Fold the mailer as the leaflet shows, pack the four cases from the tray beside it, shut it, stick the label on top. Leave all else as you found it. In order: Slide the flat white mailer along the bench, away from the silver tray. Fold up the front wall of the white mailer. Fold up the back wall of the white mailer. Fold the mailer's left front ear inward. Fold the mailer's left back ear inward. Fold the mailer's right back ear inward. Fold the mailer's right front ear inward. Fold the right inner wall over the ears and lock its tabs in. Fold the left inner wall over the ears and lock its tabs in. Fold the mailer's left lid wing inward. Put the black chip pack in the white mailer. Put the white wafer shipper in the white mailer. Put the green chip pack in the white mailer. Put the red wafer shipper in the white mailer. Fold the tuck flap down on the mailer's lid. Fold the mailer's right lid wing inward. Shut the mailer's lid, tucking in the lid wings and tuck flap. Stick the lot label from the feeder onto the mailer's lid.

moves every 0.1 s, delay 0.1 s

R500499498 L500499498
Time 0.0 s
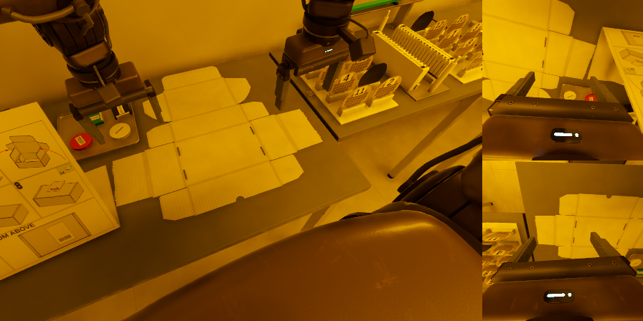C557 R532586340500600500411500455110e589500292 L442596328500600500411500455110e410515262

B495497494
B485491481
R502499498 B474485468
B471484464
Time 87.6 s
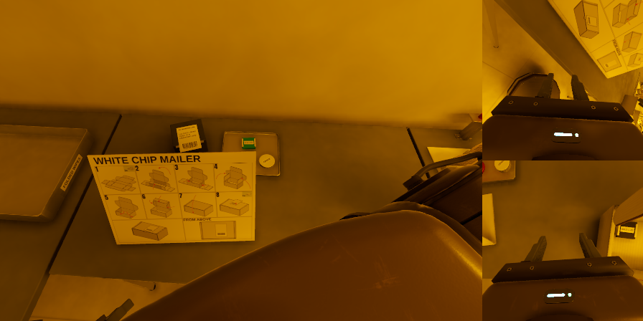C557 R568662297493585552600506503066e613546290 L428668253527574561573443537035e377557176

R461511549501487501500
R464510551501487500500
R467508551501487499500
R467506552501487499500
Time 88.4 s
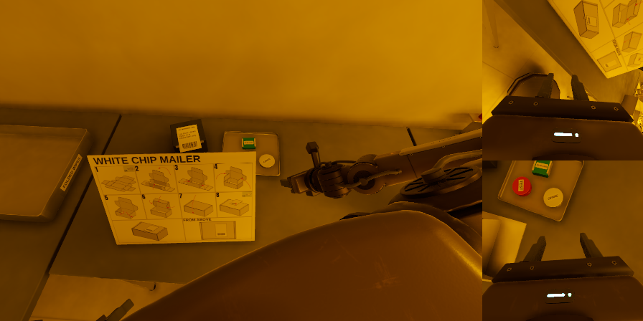C557 R537669344476584549591502540069e609558295 L428668252527574561573443537035e377557175

R469505542500489498500e482525520
R475504532500491498500
R485502518500495499500
hold
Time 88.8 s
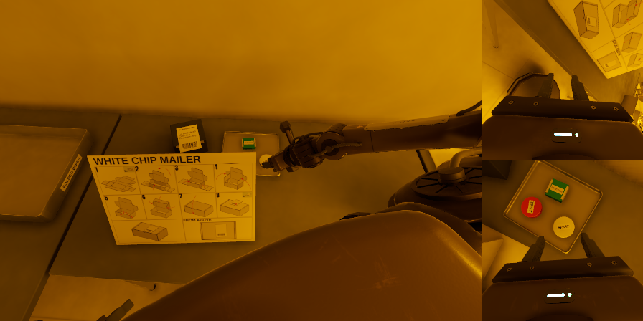C557 R527671359473585545585500552073e603567302 L428668252527574561573443537035e377557175

hold
hold
hold
R500500500
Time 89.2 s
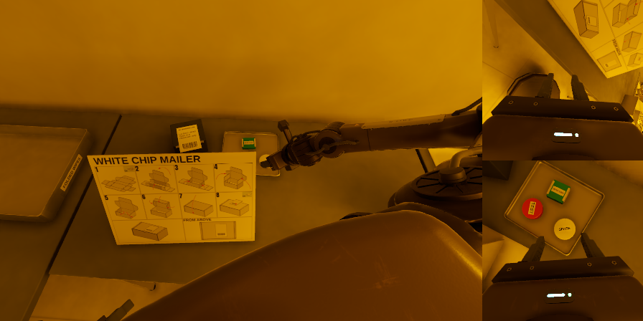C557 R527671359472585545585500552073e603567303 L428668252527574561573443537035e377557175

hold
hold
R497512505
R494524511
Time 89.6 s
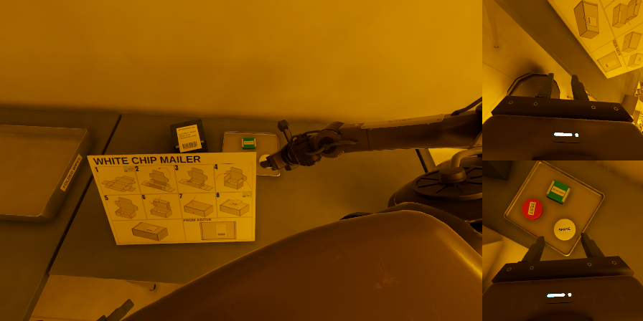C557 R526673361472585545585500552073e602568303 L428668252527574561573443537035e377557175

R493526512
R493522511
R495517508
R497511505
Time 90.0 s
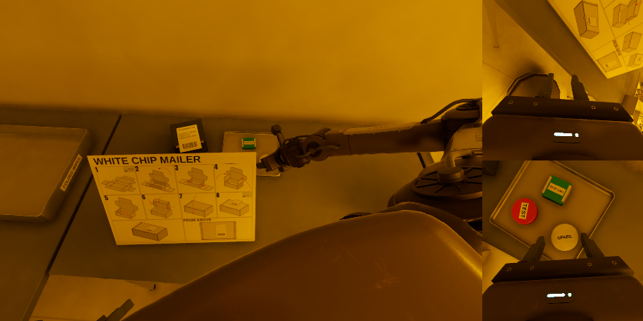C557 R523684366472585545585500552073e596576306 L428668252527574561573443537035e377557175

R498504502
hold
hold
R500499499500500500496
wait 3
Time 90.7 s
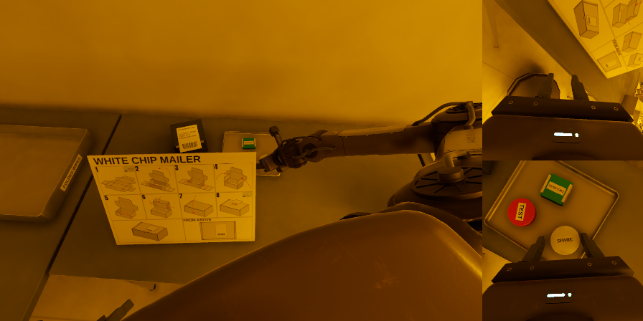C557 R523685366473585545585500552073e595578307 L428668252527574561573443537035e377557175

hold
R501499499500500500496
hold
R500500500500500500496
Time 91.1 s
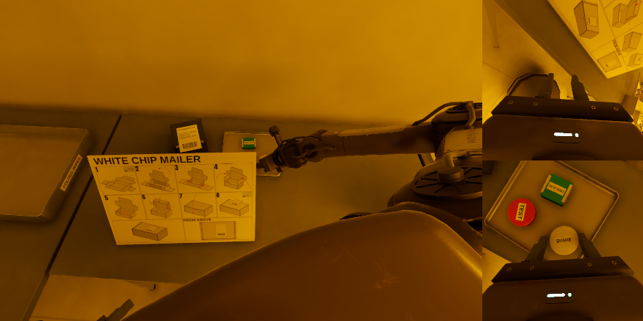C557 R523685366473585545585500552065e595578307 L428668252527574561573443537035e377557175

hold
R500499499500500500496
hold
R501499499500500500496
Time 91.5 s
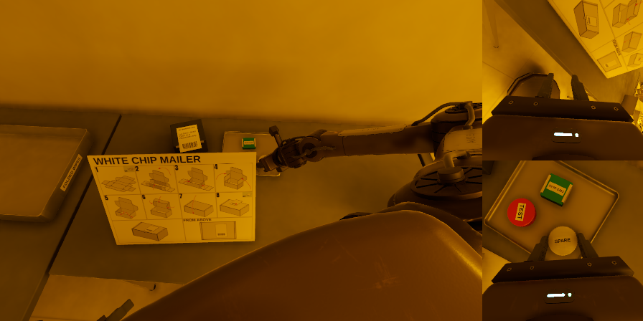C557 R523685366473585545585500552058e595578307 L428668252527574561573443537035e377557175

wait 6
R500500500
hold
hold
R501483499
R504468495
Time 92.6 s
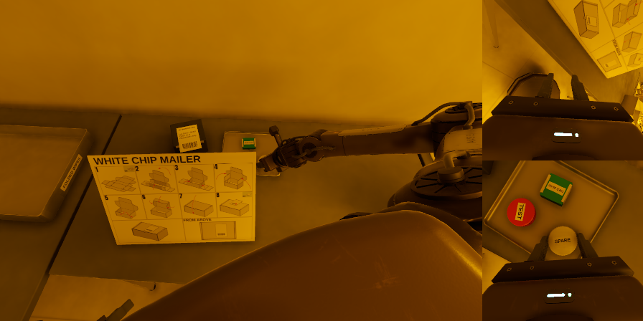C557 R523684366473585545585500552058e596576307 L428668252527574561573443537035e377557175

R516469479499504501500
R527478462499507502500
R534486450498509503500
R536491444498510503500
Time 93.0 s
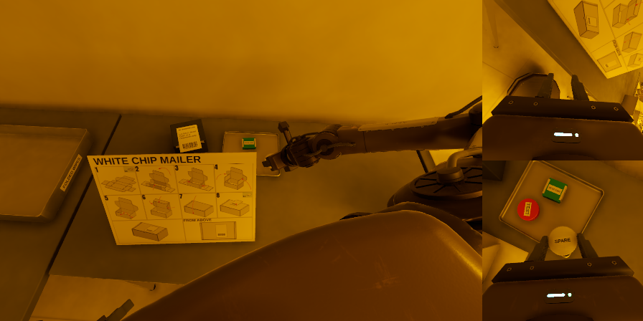C557 R531672355474585546589502546058e607563299 L428668252527574561573443537035e377557175

R535493443498510503500
R533492443498510503500
R533491442497510502500
R534490442497510502500
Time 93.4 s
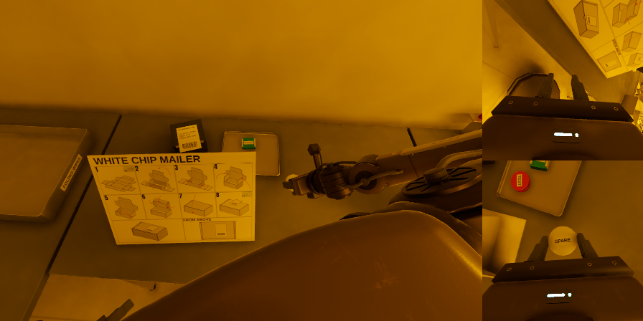C557 R545669330478586547595508531058e612549291 L428668252527574561573443537035e377557175

R535489442498510501500
R537489444498511501500e503481492
R541488448497511500500
R545487451497511499500
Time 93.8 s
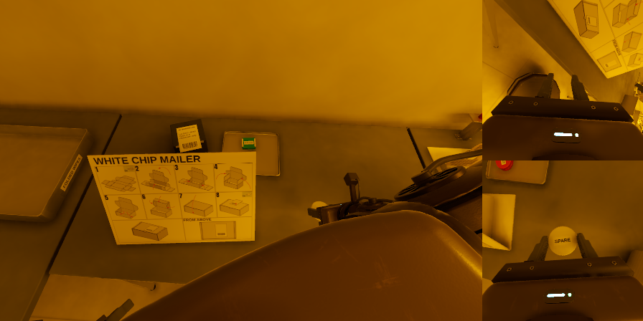C557 R561664305484587546598511514058e613539288 L428668252527574561573443537035e377558176

R550488455498512498500
R555489461499512498500
R560491468499511497500
R563493474500510497500
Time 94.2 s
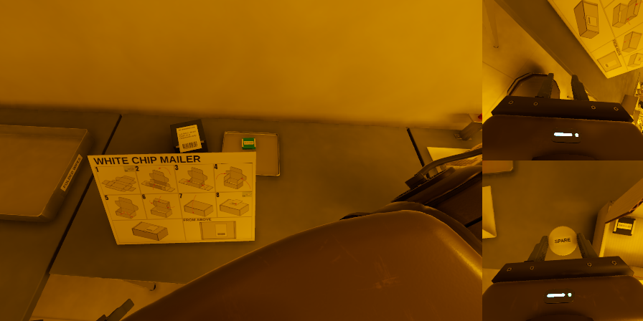C557 R583658286494589545600508496058e612535288 L428668253527574561573443537035e377558176

R566496480501509496500
R566499485502508496500
R567502490503507496500
R566505495504506496500e502527504
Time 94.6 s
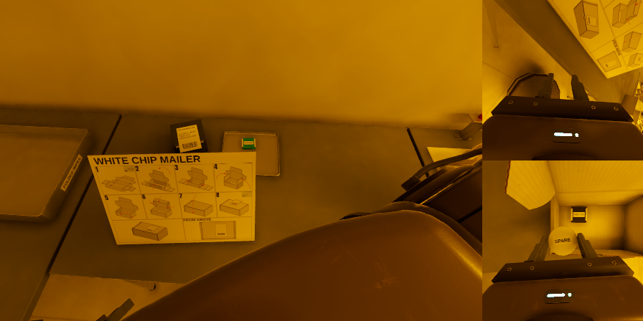C557 R612657277505588547598504483058e612539289 L428668253527574561573443537035e377558176

R560512501504505496500e502533504
R550522508504504497500
R533537519
R515548528
